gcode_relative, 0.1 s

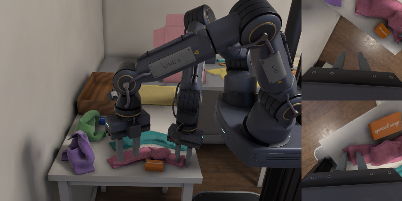R 347 189 784, 1 0 -100, 92 -40 1, 25. L 527 336 910, 0 0 -100, -88 -48 0, 35. Base. Camera 489 971 1371, -3 -91 -42, -100 2 3

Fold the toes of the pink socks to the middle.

T1 G91 G1 X1.1 Y0.2 Z0.0 A0.0 B0.0 C0.0 S20.1
